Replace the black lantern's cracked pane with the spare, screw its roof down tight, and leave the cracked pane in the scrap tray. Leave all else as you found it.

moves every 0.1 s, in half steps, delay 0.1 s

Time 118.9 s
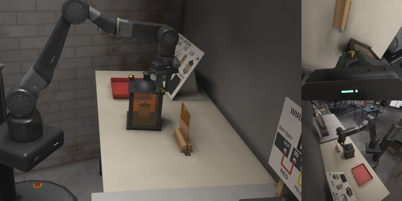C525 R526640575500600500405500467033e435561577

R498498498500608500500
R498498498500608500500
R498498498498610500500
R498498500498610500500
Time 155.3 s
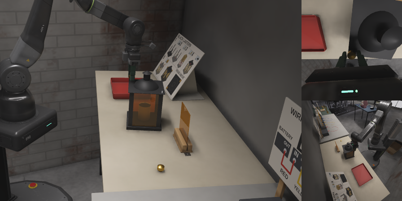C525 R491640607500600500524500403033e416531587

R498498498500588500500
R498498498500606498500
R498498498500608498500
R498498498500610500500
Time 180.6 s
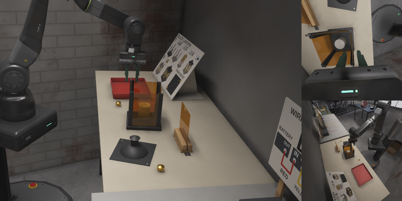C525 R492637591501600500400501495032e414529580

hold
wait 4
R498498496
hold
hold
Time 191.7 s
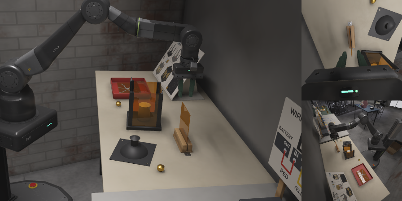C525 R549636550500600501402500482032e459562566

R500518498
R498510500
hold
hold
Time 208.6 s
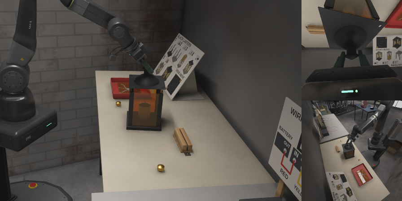C525 R511624593560577522466500594041e401524574

hold
hold
R498496496
hold
R498496496
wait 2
R498504498500500502500
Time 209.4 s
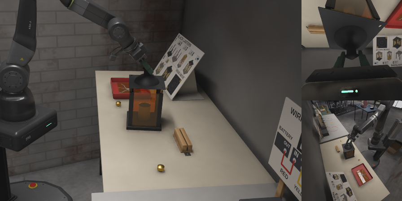C525 R511624592560577522466500594041e401524574

R498510498
R498512500500500502500
R496510500
R496506499
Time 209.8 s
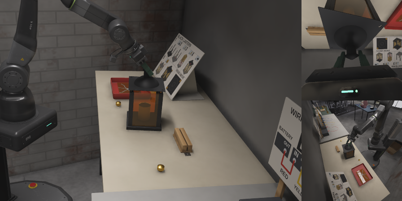C525 R511627592558578522466499594041e403525575

hold
R498496498
hold
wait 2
R498508498
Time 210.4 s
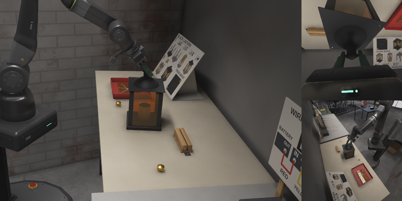C525 R511627592558578522466499594041e403525575

R498516498
R498510498
hold
R498500498500500500500
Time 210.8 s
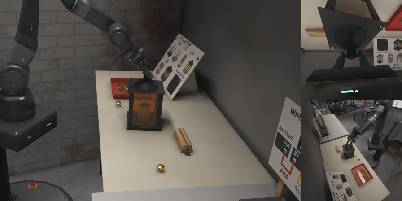C525 R511629592558578522466499594041e404525575

hold
hold
R498500500500500500525
hold
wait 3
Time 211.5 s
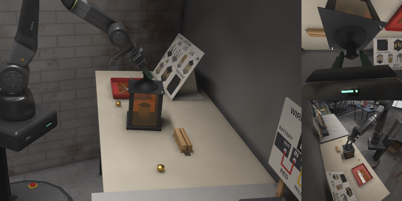C525 R511630592558578522466499594066e405525575

hold
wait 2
R487484494
R472466489
R462454489500498500500
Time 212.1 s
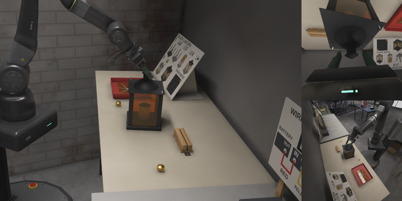C525 R509626591559578522466499594066e400524574

R457452493496494500476
R446462523490484501500
R435480558486474502500
R435508580484462502500
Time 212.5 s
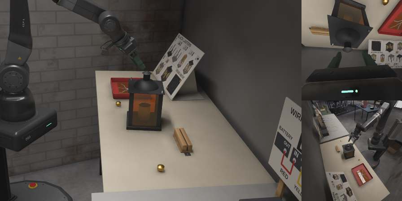C525 R497619596555580523455505589066e387522571

R443534590484452502500
R451554591486446500500
R458568588486442498500
R463580577480440498500
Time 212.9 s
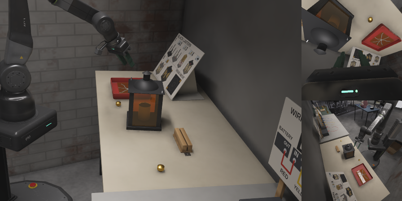C525 R486629616545583533424516564042e390522576

R468588564472442501500
R472590550465448510500
R474590535460456521500
R479590523459462529500
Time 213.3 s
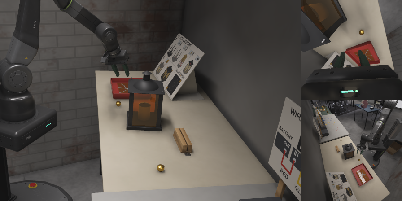C525 R479649627526594524405520524042e404527589

R481590512460466533500
R485588506467474528500
R488580503476484521500
R494558499487494512500
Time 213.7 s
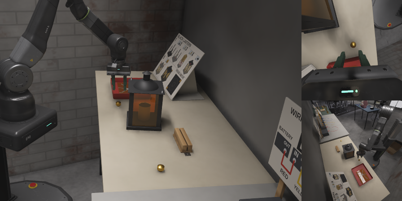C525 R476670630501600500400501501042e420539605

R498536498
R498518498
R498508498500500500500
hold
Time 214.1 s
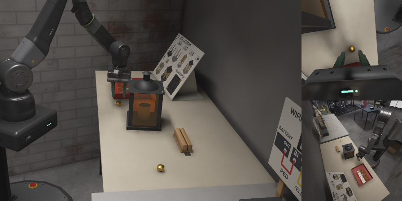C525 R476674629500600500400500501042e424542608

hold
hold
R500514498
R500530498
R500536500
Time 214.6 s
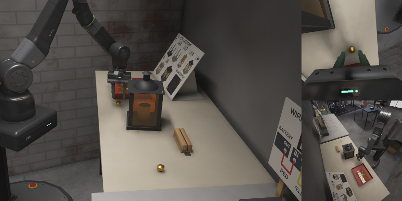C525 R476677630500600500400500501042e426544609

R498536498
R498534498
R498528498
R498514498
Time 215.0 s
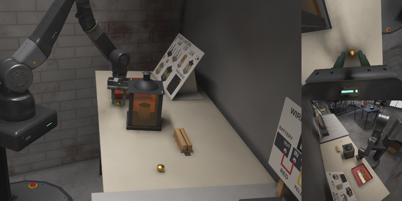C525 R476685630500600500400500501042e429548612

hold
hold
R500500500500500500460
R500500500500500500460
R500498498500500500460
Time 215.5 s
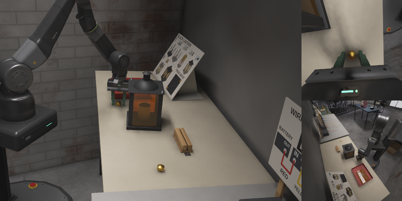C525 R476686630500600500400500501042e430548613

R498498498502500500461
hold
R500498500500500500500
hold
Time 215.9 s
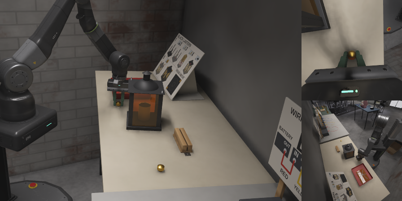C525 R476686630500600500400500501025e430548612

R498498498
R498498498
hold
hold
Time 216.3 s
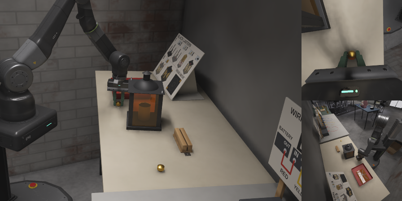C525 R476686630500600500400500501025e430548612

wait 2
R500470500503492496500
R502440500509482491500
R504420500517466478500
R508414501522450467500
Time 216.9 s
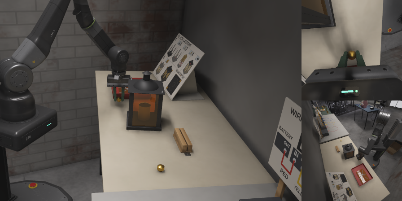C525 R477675630508599508401509486025e422540606

R510414501521440459500
R512420499517436456500
R513418492505430455500
R514416486493426457500
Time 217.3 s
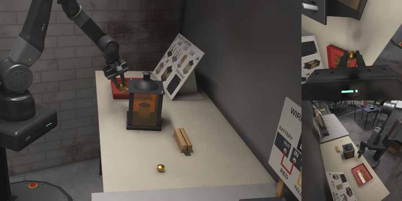C525 R480656630530591529427541445025e409530592

R515414478478420464500
R516416470465418474500
R518424464459424491500
R519436457454432506500
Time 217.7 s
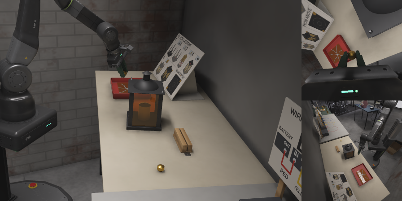C525 R483638624529592527481533408025e399525583

R522446449454438518500
R525456441457444525500
R528486436467456526500
R527516442477470525500
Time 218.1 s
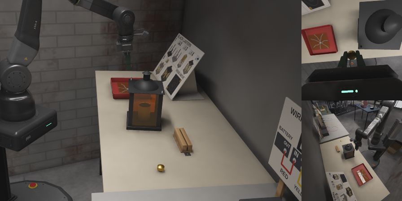C525 R489630611507600506519504402025e407527584

R516528464488486516500
R504526485
R498518496
R498510498
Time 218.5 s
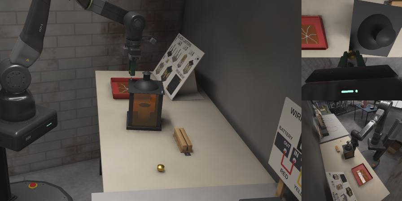C525 R491635607500600500525500403025e414530586

hold
hold
hold
R498504500
R498510500
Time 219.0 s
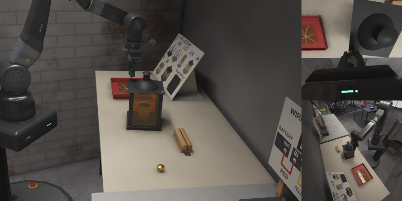C525 R491636607500600500525500403025e414530586

R498512500
R498512498
hold
hold
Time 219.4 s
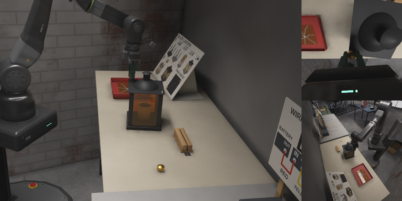C525 R491639607500600500525500403025e415531587

R498498498
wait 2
R498502498
R498506498500506500500
R498504500500546500500
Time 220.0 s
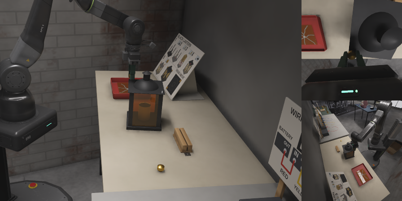C525 R491640607500600500523500403025e416531587

R498500500500588500500
R498500500500606500500
R498500500500608500500
R498500500500608500500
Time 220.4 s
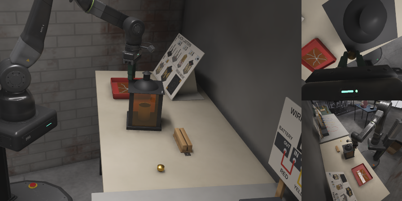C525 R491640607500600500451500413025e416531587

R498500500500610500500
R498500500500610500500
R498500500500608500500
R498500500500608500500
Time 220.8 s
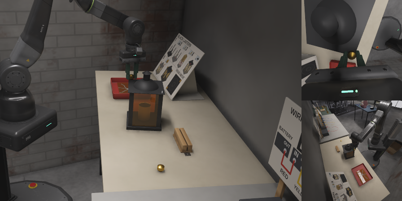C525 R491640607500600500403500477025e416531587

R498500500500610500500
R498500500500610500500
R498500500502610500500
R498500500502610500500
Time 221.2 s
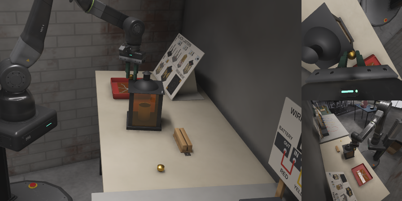C525 R491640607500600500418500558025e416531587

R498500500500608500500
R498500500500608500500
R498500500502610500500
R498500500500610500500
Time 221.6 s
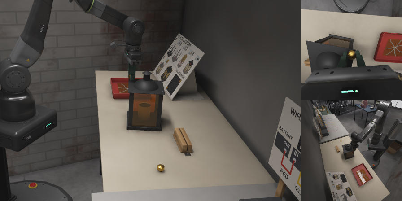C525 R491640607500600500488500599025e416531587

R498500500500610500500
R498500500502610500500
R498500500502608500500
R498500500500608500500
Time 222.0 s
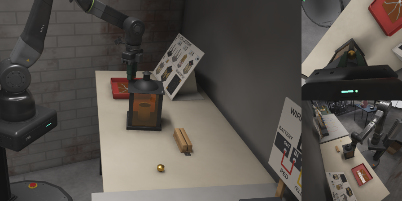C525 R491640607500600500566500575025e416531587

R498500500500610500500
R498500500502610498500
R498500500500610500500
R498500500500610500500
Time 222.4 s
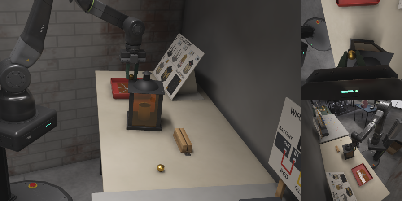C525 R491640607500600500600500501025e416531587

R498500500500608498500
R498500500502608500500
R498500500502602500510
R498500500500564498508
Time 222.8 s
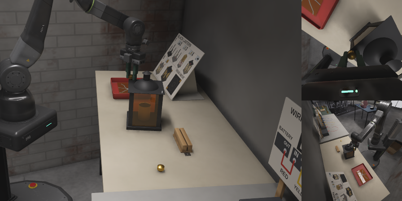C525 R491640607500600500570500428025e416531587

hold
R498500498500502500500
R500498498500492500500
R500498498500454500500
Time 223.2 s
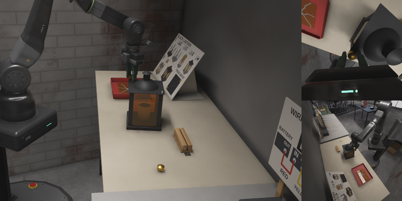C525 R491640607500600500564500424033e416531588

R498498498500412500500
R498498498500394500500
R498498498500392500500
R498498498500390500500
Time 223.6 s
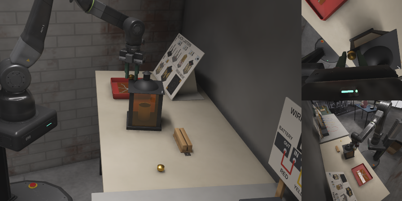C525 R491640607500600500600500498033e416531588

R498498498500390500500
R498498498500392500500
R498498498500392500500
R498498498500390500500
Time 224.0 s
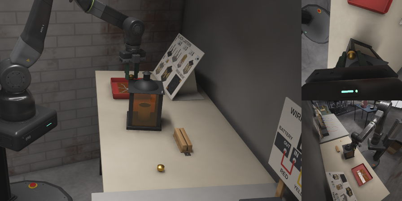C525 R491640607500600500576500565033e416531587

R498500498500390500500
R500500498500392500500
R500498498500392500500
R498498498500390500500
